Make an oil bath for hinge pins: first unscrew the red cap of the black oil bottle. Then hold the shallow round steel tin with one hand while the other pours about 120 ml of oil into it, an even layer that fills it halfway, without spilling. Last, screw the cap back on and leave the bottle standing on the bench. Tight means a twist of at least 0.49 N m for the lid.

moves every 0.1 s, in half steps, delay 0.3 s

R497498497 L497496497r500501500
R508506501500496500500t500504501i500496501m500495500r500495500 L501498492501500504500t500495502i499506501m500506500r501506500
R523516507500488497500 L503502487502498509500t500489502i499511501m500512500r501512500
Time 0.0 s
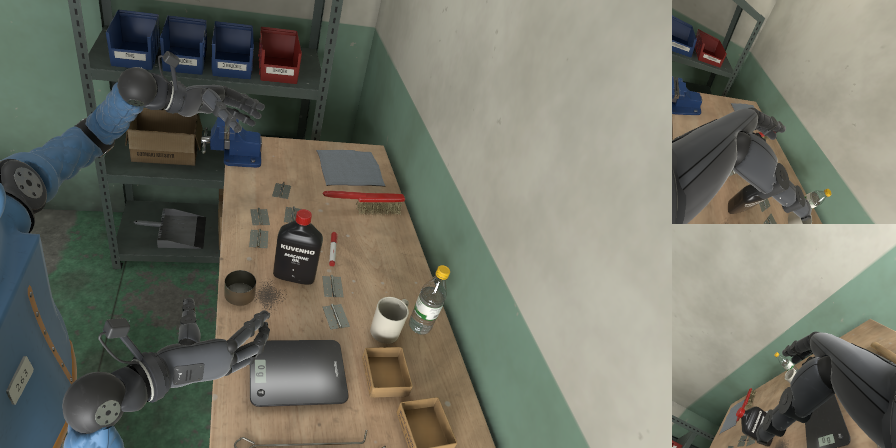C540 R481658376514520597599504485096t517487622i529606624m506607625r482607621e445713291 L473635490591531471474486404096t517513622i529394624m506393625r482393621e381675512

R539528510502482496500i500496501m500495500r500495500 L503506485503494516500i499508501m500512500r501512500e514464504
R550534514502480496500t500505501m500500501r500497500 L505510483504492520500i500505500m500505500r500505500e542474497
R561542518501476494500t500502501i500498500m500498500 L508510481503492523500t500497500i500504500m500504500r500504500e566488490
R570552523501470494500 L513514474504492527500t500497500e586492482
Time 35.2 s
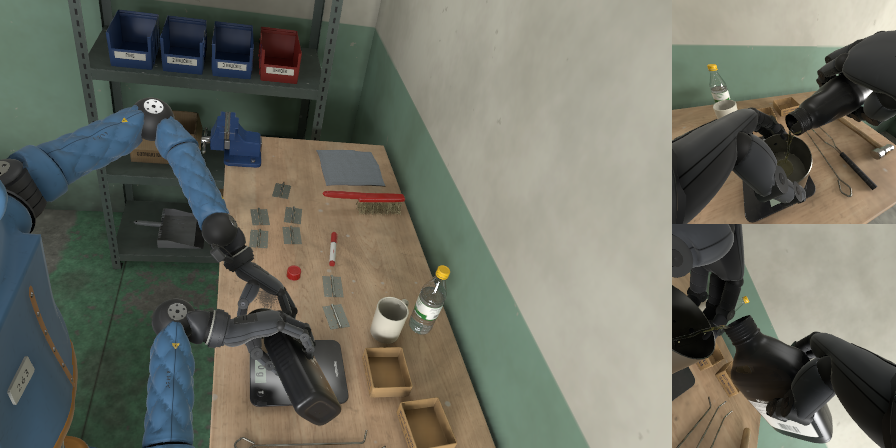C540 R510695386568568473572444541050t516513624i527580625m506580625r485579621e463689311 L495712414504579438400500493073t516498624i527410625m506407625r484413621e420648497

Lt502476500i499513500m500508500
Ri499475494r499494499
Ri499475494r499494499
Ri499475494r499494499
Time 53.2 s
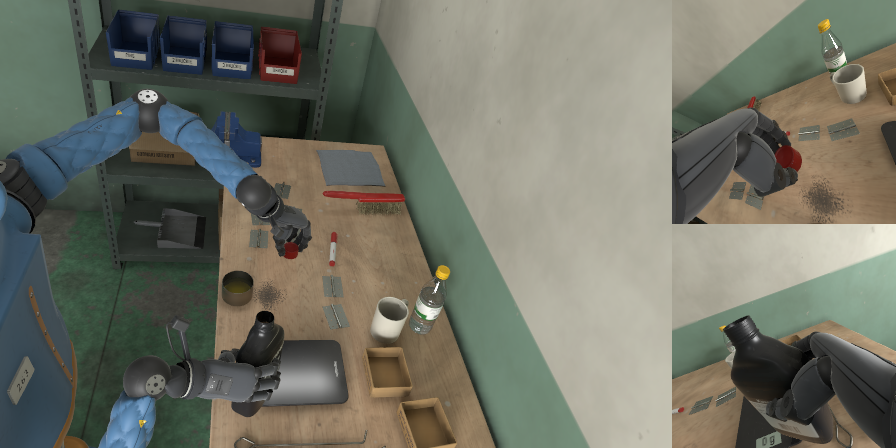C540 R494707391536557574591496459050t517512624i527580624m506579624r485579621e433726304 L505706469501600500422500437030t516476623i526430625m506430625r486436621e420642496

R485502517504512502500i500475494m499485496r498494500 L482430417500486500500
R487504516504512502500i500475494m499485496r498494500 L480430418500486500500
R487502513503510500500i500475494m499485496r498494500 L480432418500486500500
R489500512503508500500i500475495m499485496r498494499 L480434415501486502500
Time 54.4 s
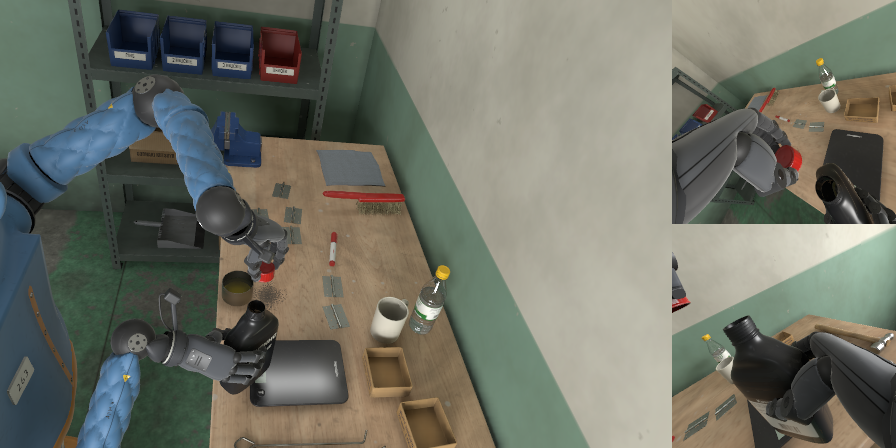C540 R488711401552552568579501438050t517512624i527580625m506579624r485579621e425729322 L492670414500600500447500415029t517476623i526429625m506430625r486436621e435615458

Ri500475494m499485496r498494500 L494524489500496500500
Ri500475494m499485496r498494500 L496512498
Ri500475495m499485496r498494499 L497502500
Ri500475495m499485496r498494499
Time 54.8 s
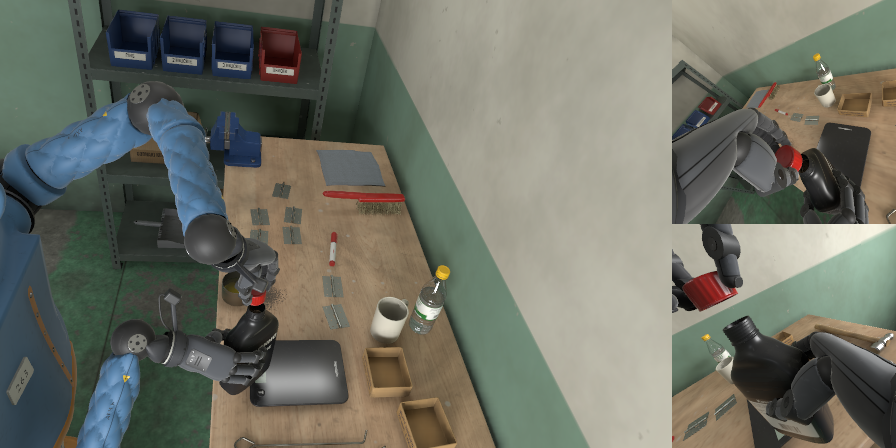C540 R488711401552552568579501438050t517513624i527580625m506579624r485579621e425729322 L490675403500600500452500412029t517476623i526429625m506430625r486436621e438614447

Ri500475495m499485496r498494499
Ri500475494m499485496r498494499
Ri500475494m499485496r498494499
Ri500475494m499485496r498494499
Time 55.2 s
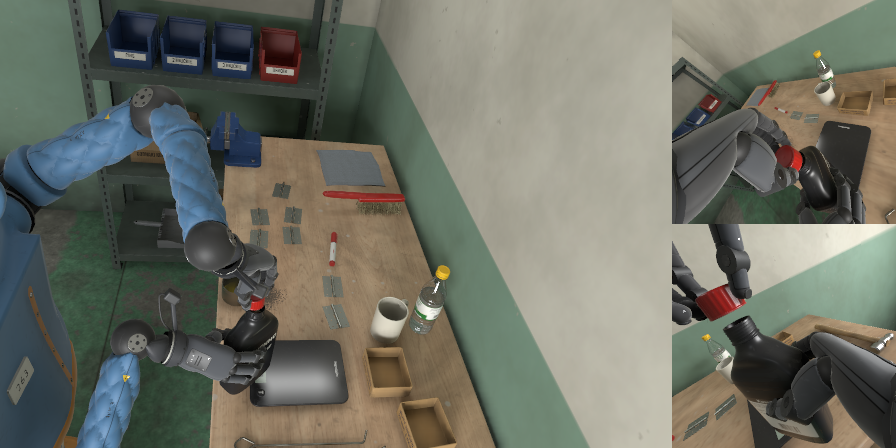C540 R488711401552552568579501439050t517513624i527580625m506579624r485579621e425729322 L490676403500600500452500412029t517476623i526429625m506430625r486436621e438614447

R497498500i500475495m499485496r498494499 L497498500
Ri500476495m499485496r498494499
Ri500476495m499485496r498494500
Ri500475494m499485496r498494500
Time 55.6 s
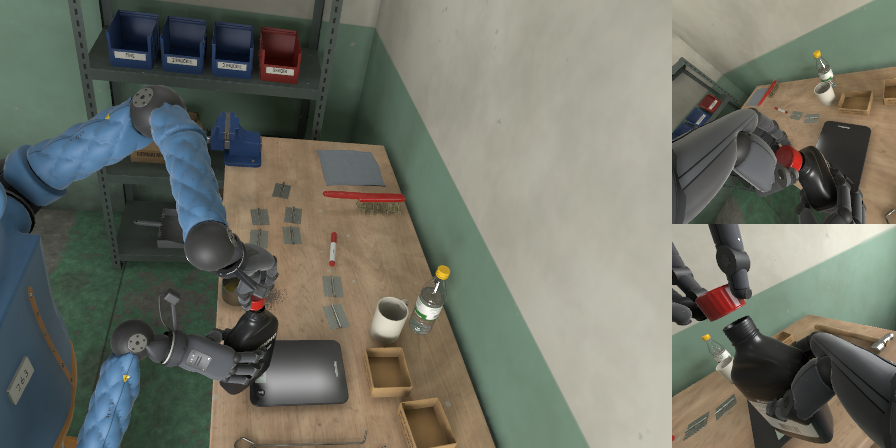C540 R488711401552552568579501439050t517512624i527580624m506579624r485579621e425729322 L490676403500600500452500412029t517476623i526429625m506430625r486436621e438614447

Ri500475495m499485496r498494500
Ri500475495m499485496r498494499 L493498498501500489500
Ri500475495m499485496r498494499 L490500498504500476500
Ri500475495m499485496r498494499 L487502497506500467500
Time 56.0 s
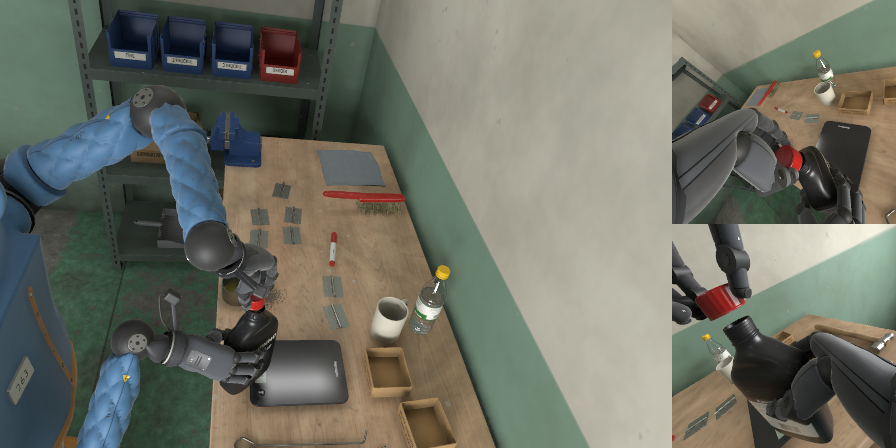C540 R488711401552552568579501439050t517513624i527580625m506579624r485579621e425730322 L490676404500600500452500412029t517476623i526429625m506430625r486436621e438614447

Ri500475494m499485496r498494499 L487506497508500465500
R499496498i500475494m499485496r498494499 L490508498505500475500
Ri500475494m499485496r498494499 L494508499
Ri500475495m499485496r498494499 L499508498500500497500t506460483i498528490
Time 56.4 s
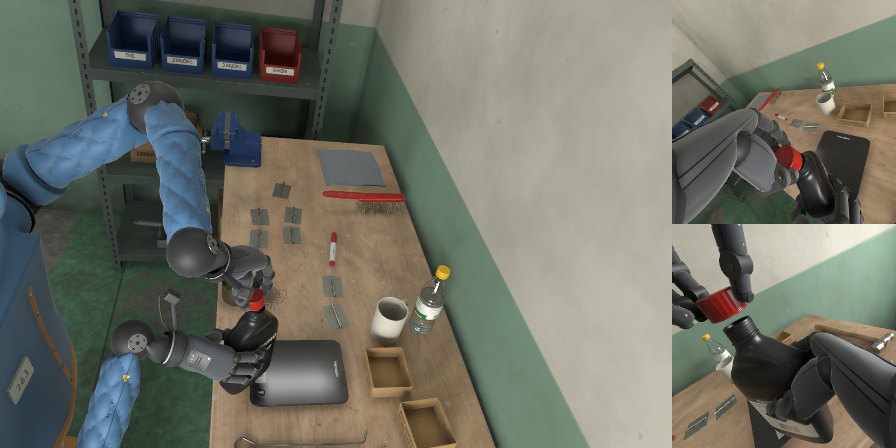C540 R488711401552552568579501439050t517513624i527580625m506579624r485579621e425730322 L489677403519598504453512412029t517476623i526429625m506430625r486436621e437612447

Ri500476495m499485496r498494500 L502504499
Ri500476495m499485496r498494500 L504500499
Ri500475495m499485496r498494500 L507498502
R497496500i500475495m499485496r498494499 L507500502499500506500
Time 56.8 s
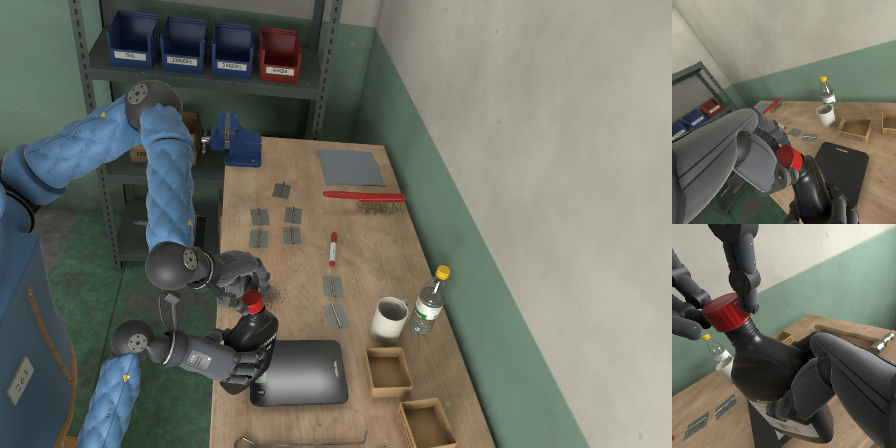C540 R488711401552552568579501439050t517512624i527580625m506579624r485579621e425729322 L489679403527596505455518413030t517476623i526430625m506430624r486436621e437612447

Ri500475495m499485496r498494499 L507502502497500518500
Ri500475494m499485496r498494499 L507502502493500529500e507512505
Ri500475494m499485496r498494499 L507502502492500535500
Ri500475494m499485496r498494499 L504506499494500531500
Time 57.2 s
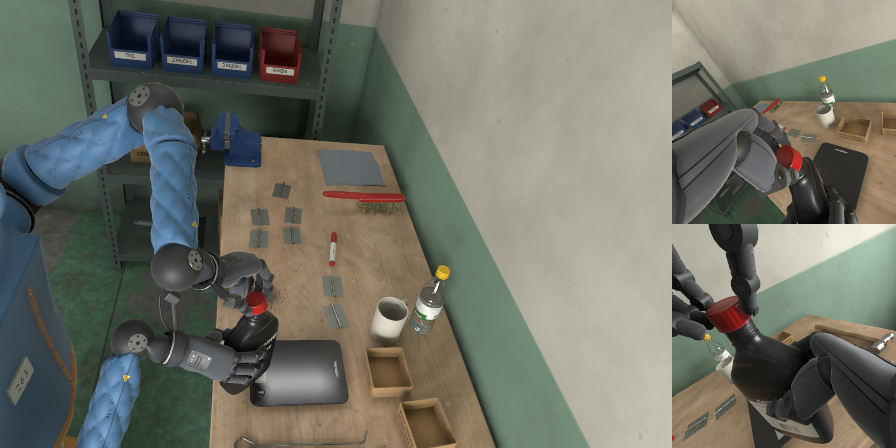C540 R488711401552552568579501439050t517513624i527580625m506579624r485579621e425729322 L490680404526597505454517413030t517476623i526430625m506430624r486436621e438613447

Ri500475495m499485496r498494499 L499508498495500517500
Ri500476495m499485496r498494499 L496508498
Ri500476495m499485496r498494500 L494506499
Ri500475494m499485496r498494500 L494504499
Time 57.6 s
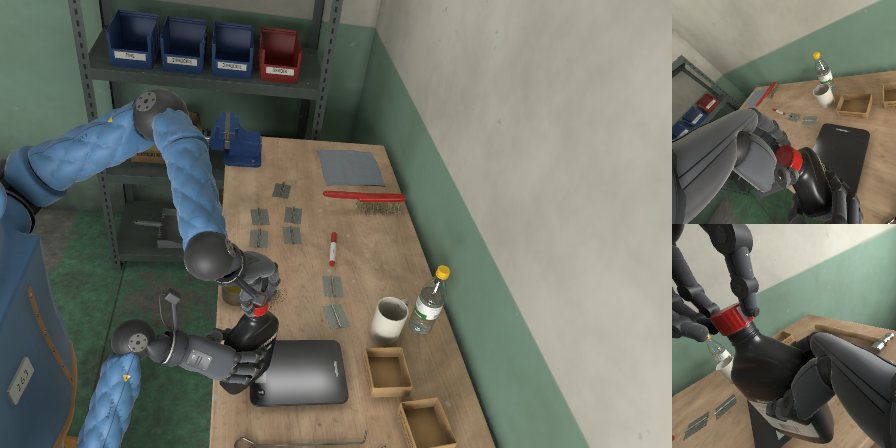C540 R488711401552552568579501439050t517512624i527580625m506579624r485579621e425730322 L491682404500600500452500412030t517476623i526430625m506430624r486436621e440617448

Ri500475495m499485496r498494500 L497504500
Ri500475495m499485496r498494499
Ri500476495m499485496r498494499 L497500500
Ri500475495m499485496r498494499
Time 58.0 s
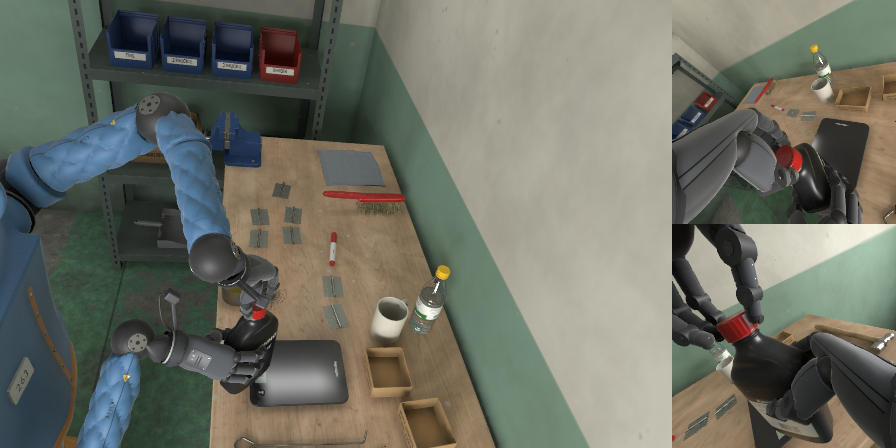C540 R488711401552552568579501439050t516513624i527580625m506579624r485579621e425730322 L491683404500600499452499412030t517476623i526430625m506430624r486436621e440618448

Ri500475495m499485496r498494499
Rt507546486i500475495m499485496r498494499
Ri500476495m499485496r498494499
R499494498500496500500i500476494m499485496r497494499 L497500497502508499500
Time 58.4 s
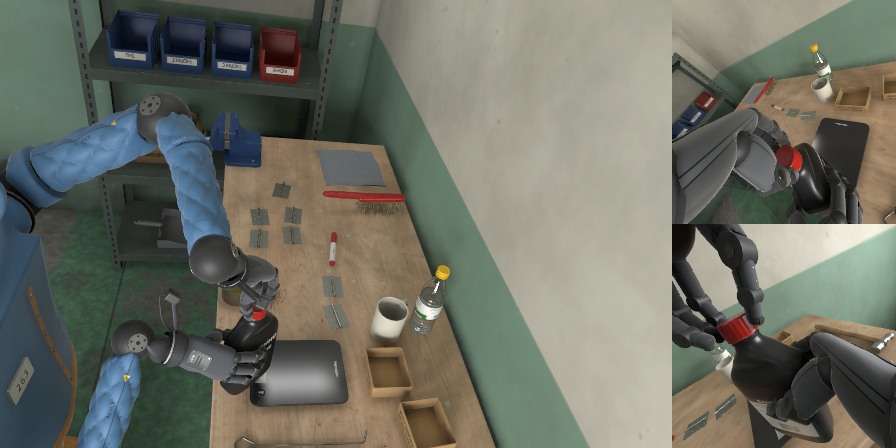C540 R488712401552552568579501439050t516513624i527580625m506579624r485579621e425730322 L491684404500600499452499412029t517476623i526430625m506430624r486436621e440618448

R500494497500490500500i500476494m499485496r497494499 L497500497502518499500
R501494494502484499500t506546485i500475494m499485496r497494500 L497498500500526500500
R501494494502480499500i500476495m499485496r497494500 L497498500500534500500
R502494496500474500500i500476495m499485496r497494500 L496500498500544500500e489498534
